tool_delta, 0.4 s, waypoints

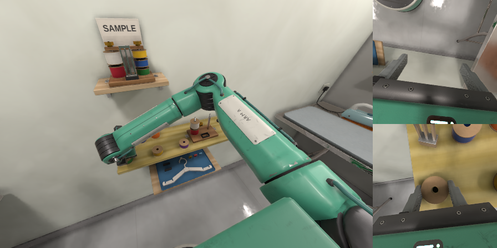R -281 490 363, -18 87 46, 93 0 37, 52. L -518 336 45, 0 100 0, -93 0 -36, 110. Base. Head -21 38. Camera 511, 0 62 78, 100 0 0

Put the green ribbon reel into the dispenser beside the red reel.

R526645434500500500497 L500500500500500500500 B500500500 E500500
